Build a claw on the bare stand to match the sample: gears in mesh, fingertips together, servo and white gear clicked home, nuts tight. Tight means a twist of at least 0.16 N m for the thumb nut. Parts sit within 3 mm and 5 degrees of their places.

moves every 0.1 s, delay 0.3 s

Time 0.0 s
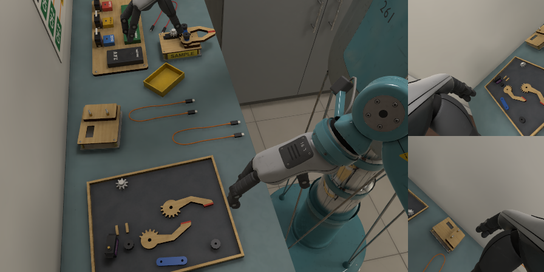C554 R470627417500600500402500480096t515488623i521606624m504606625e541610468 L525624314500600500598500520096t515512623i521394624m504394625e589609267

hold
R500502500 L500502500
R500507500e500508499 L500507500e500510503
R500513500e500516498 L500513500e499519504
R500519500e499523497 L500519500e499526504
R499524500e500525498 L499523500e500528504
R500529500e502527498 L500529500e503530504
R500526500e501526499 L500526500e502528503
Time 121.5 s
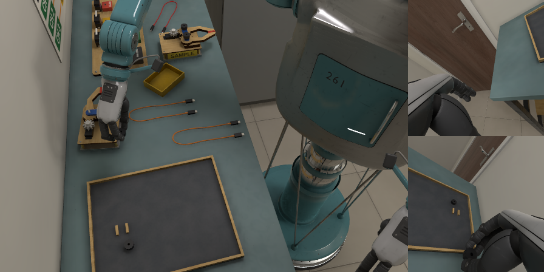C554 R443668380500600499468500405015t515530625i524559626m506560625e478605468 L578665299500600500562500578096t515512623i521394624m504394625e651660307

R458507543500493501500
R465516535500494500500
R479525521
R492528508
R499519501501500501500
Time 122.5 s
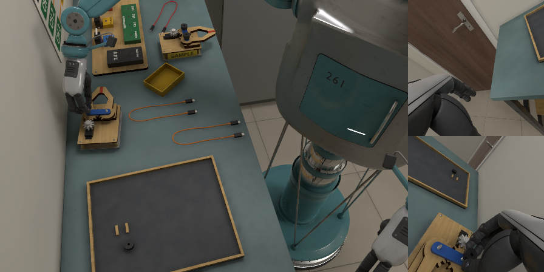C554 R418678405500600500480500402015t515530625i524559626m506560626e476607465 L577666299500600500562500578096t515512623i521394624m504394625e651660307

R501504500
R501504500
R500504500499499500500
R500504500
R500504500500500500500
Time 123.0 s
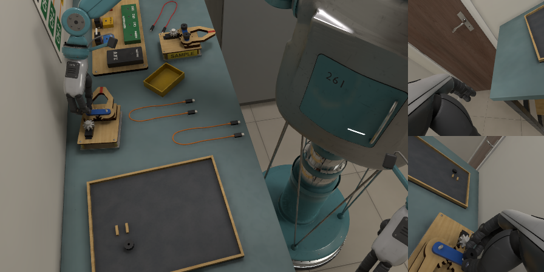C554 R418680405500600500480500402015t515530625i524559626m506560626e476607465 L577666299500600500562500578096t515512623i521394624m504394625e651660307

R500504499
R500504500
hold
Rt503512497
hold
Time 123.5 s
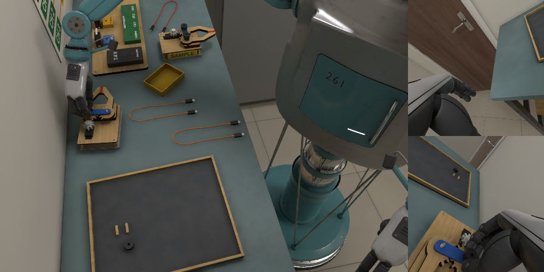C554 R418682405500600500481500402015t514529625i524559626m506560625e476608464 L577666299500600500562500578096t515512623i521394624m504394625e651660307

hold
R501501500500502500500
R500502501500505500500t503510498m500498499
R500502501500512499500
R500502501501519499500i499493498
R501502501501525500500
R501502501500529500500
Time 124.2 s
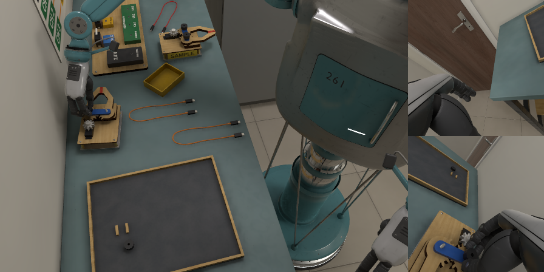C554 R418682405500600500473500404015t514529625i524559626m506560625e477608466 L578666299500600500562500578096t515512623i521394624m504394625e651660307

R501502501500530500500t503509498
R501502501500531500500
R501502501500531500500
R501502500500529500500t504509498
R501501500500526500500
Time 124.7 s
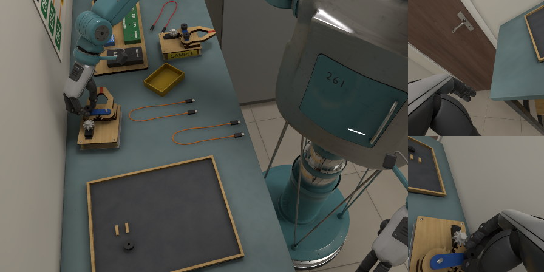C554 R418682405500600500430500428015t514530625i524559626m506561625e480608472 L577666299500600500562500578096t515512623i521394624m504394625e651660307

R501501500500518501500
R500501500500509501500
hold
hold
Rt503508498
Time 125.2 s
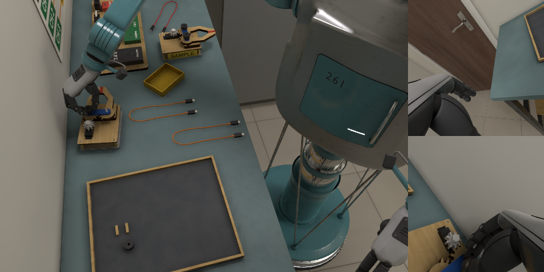C554 R418682406500600500409499459015t515530625i525559626m506561626e480608472 L577666299500600500562500578096t515512623i521394624m504394625e651660307

Rt502504499i499497499m500499500
Rt500499500i500501500m500501500
hold
Rt500499500i500502500m500502500
Rt500498500i500502500m500502500
Rt500496500i500503500m500504500
R500500500t501494500i500509500m500507500
Rt501497500i499507500
Rm500503500
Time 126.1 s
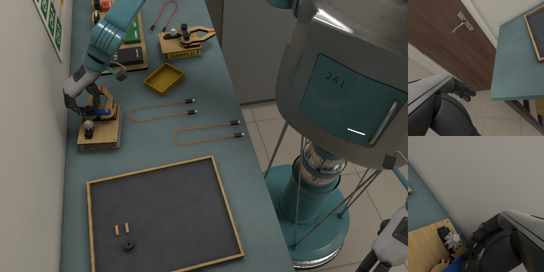C554 R418682405500600500409500459022t514527625i525563626m506564626e480608472 L577666299500600500562500578096t515512623i521394624m504394625e651660307

Ri500501499
Ri500500499
Rt500501500
R500500500499500501500
R501499501499500503500
R502499501498500504500
R502499501497500505500
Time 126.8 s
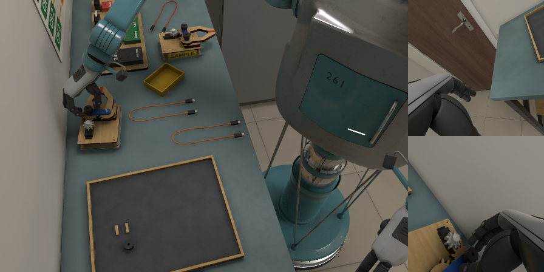C554 R418682405499600500409499459031t515524625i524569625m506569626e480608472 L577666299500600500562500578096t515512623i521394624m504394625e651660307

R501499500498500504500
hold
R500500500500500501500
hold
hold
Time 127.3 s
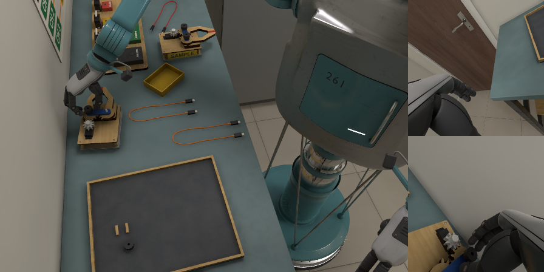C554 R419681406493600497409492459030t515524625i524569625m506569626e481608474 L577666299500600500562500578096t515512623i521394624m504394625e651660307

R494500506
R489500510
R486500509
R486500503
R493500496
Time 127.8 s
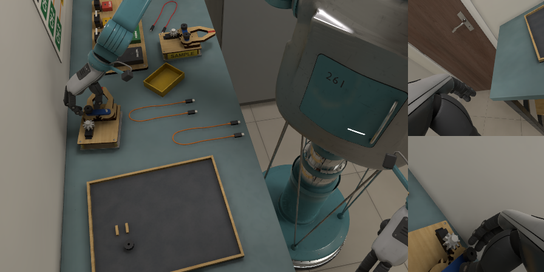C554 R417681407492600497409491459030t515524625i524569625m506569626e482608475 L577666299500600500562500578096t515512623i521394624m504394625e651660307

R501500492
R507500492
R509499490
R508499487
R504499484t506501499
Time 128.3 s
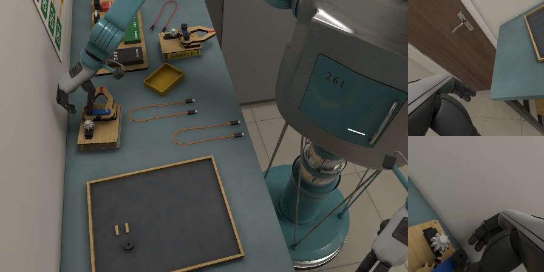C554 R414682407492600497409491459030t513524625i524569625m506569626e480608473 L577666299500600500562500578096t515512623i521394624m504394625e651660307

R498500483t507503499
R494499485t508507499
R499499489t505510499
R508498497t502509499
R513496512t498502500
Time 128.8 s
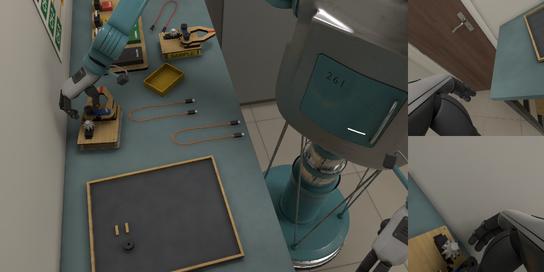C554 R416682401492600497409492459037t516518625i524569625m506569626e478608469 L578666299500600500562500578096t515512623i521394624m504394625e651660307

R510495525t497498500
R493500525
R478505516
R482505504
R496502495
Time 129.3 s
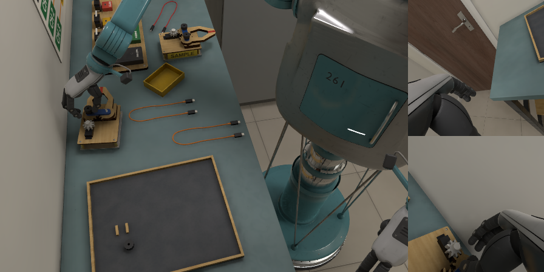C554 R419680406492600497409491459029t516526624i524569625m506569626e482608475 L578665299500600500562500578096t515512623i521394624m504394625e651660307

R507499492
R510499490
R508500486t503500501
R504500484t504501501
R498500483t505504500e492496488
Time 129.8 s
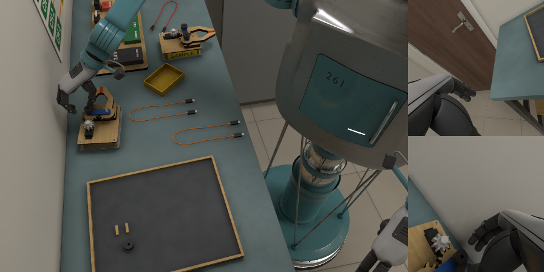C554 R415681407492600497409491459031t512524624i524569625m506569626e481608473 L577665299500600500562500578096t515512623i521394624m504394625e651660307

R494500485t506507500e492496487
R499499490t505509499e496497493
R507499498t502509499
R513496512t499503499
R510494525t498499500
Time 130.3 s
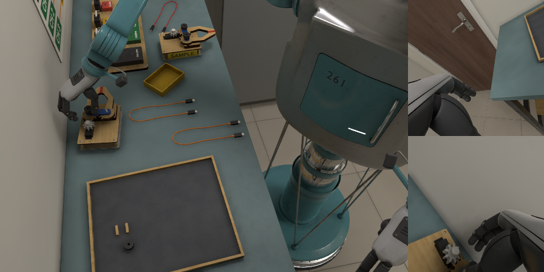C554 R415681400492600496409491459033t517522625i524569625m506569626e478607468 L578666299500600500562500578096t515512623i521394624m504394625e651660307

R493499525
R478505515t498498500
R482505503
R496502495
R507500492
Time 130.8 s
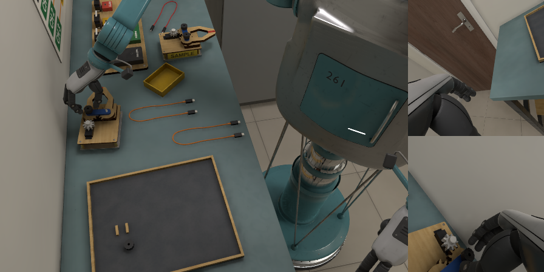C554 R416680408492600496409491459029t516525624i524569625m506569626e481608474 L578665299500600500562500578096t515512623i521394624m504394625e651660307

R510500490
R508500487t503500500
R504499484t505501500
R498499483t507503500
R494499484t508506500
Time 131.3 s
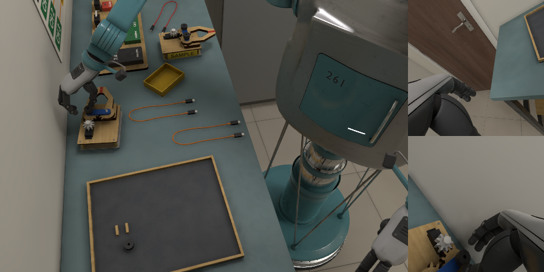C554 R415682406492600497409491459032t511523624i524569625m506569626e480607472 L577665299500600500562500578096t515512623i521394624m504394625e651660307

R499499489t506509500
R507500496t502509499
R512500505t498502500
R511500512t497499500
R504501516t497498500
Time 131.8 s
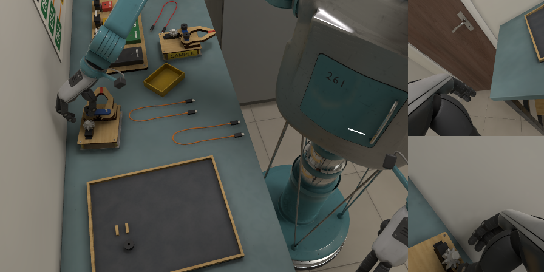C554 R416681399492600497409491459030t518525625i524569625m506569626e478607468 L577666299500600500562500578096t515512623i521394624m504394625e651660307

R499501515
R498500509t499499500
R499500504
hold
hold
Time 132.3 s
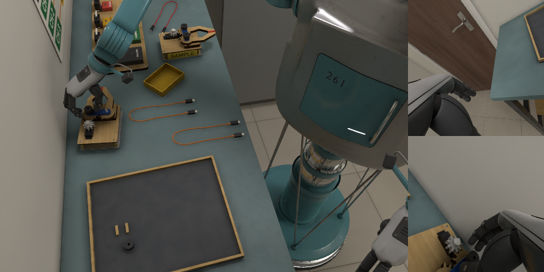C554 R419682405492600496409491459030t515525624i524569625m506569626e481608474 L577666299500600500562500578096t515512623i521394624m504394625e651660307

R495500506
R489500510
R486500509
R486500503
R493500496
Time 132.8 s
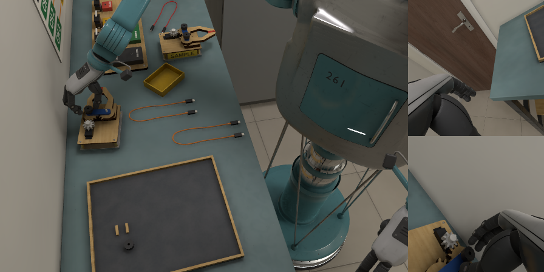C554 R416682408492600496409491459030t515525624i524569625m506569626e482608474 L577666299500600500562500578096t515512623i521394624m504394625e651660307

R501500492
R507500492
R509500490
R508500487t504500500
R504500484
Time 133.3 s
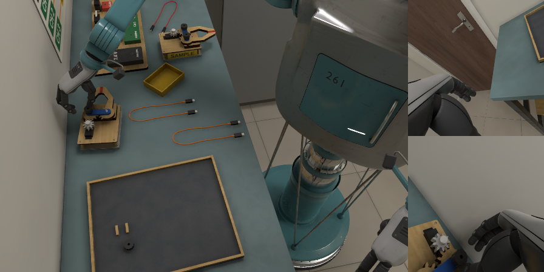C554 R414682407492600497409491459030t512525624i524569625m506569626e480608472 L577666299500600500562500578096t515512623i521394624m504394625e651660307

R498500483t507503500
R494499485t508507500
R499499489t506510499
R508499497t502510499
R513496512t499503499
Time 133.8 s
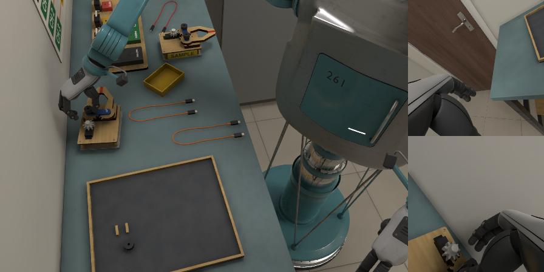C554 R415682400492600497409492459036t517518625i524569625m506569626e478607468 L578666299500600500562500578096t515512623i521394624m504394625e651660307

R510495525t497499500
R493499525
R478505516
R482505504t499499500
R496502495
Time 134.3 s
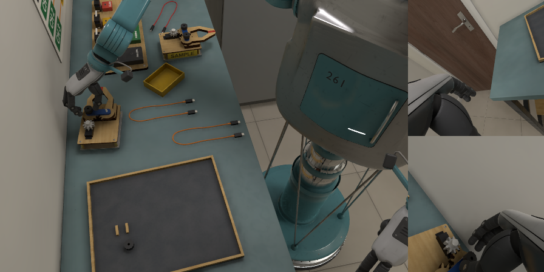C554 R417680407492600496409491459029t516526624i524569625m506569626e482608475 L578665299500600500562500578096t515512623i521394624m504394625e651660307

R507500492
R510500490
R508500486
R504499484t505500501
R498499483
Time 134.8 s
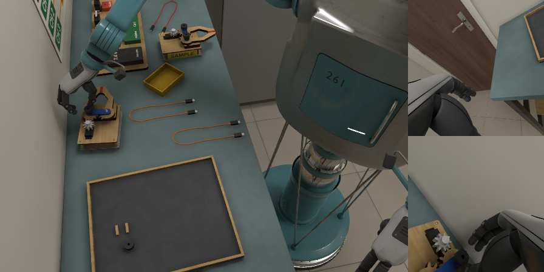C554 R415682406492600497409491459031t511524624i524569625m506569626e480608473 L577665299500600500562500578096t515512623i521394624m504394625e651660307

R494499485t507506500
R499499489t505510499
R507499497t503511499
R513497512t500505499
R510495525t498499500
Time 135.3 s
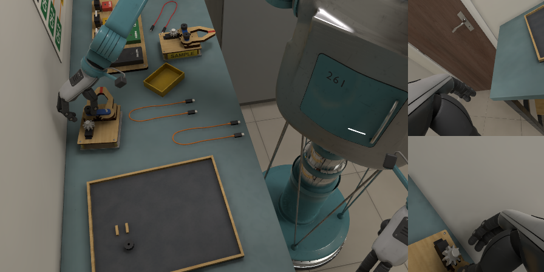C554 R415681399492600497409491459032t517522625i524569625m506569626e478608468 L577666299500600500562500578096t515512623i521394624m504394625e651660307

R493499524t497497500
R478504515
R482505504
R496502495
R507500492
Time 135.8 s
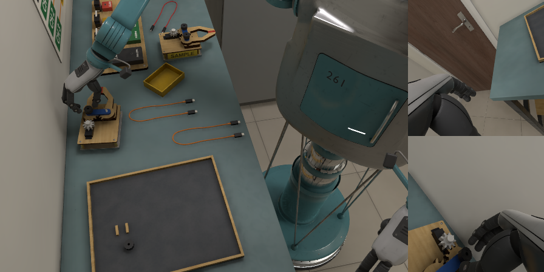C554 R414681408492600496409491459030t516525624i524569625m506569626e481608474 L578665299500600500562500578096t515512623i521394624m504394625e651660307

R510499490
R508500487
R504500484t505501500
R498499483t506504500
R494499485t507507500e492497487
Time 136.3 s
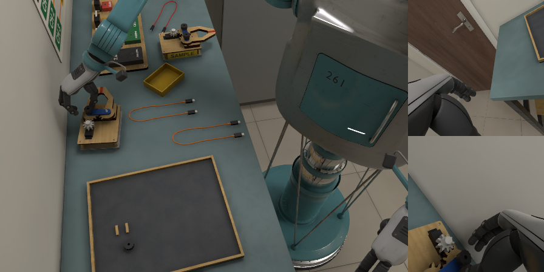C554 R416682405492600497409491459033t511521624i524569625m506569626e480608472 L577665299500600500562500578096t515512623i521394624m504394625e651660307

R499499490t505510499e495496493
R507499495t502510499
R512500504t499503499
R510500511t497499500
R504501516t497497500
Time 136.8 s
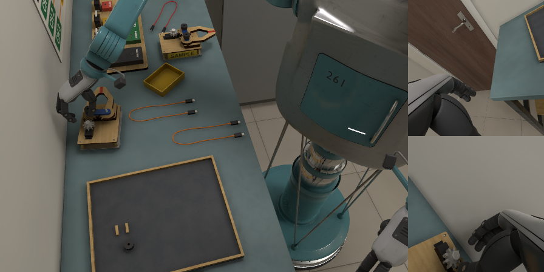C554 R416681399492600497409491459028t518526624i524569625m506569626e478607468 L577666299500600500562500578096t515512623i521394624m504394625e651660307

R499501516
R498500510
R499500504
hold
hold
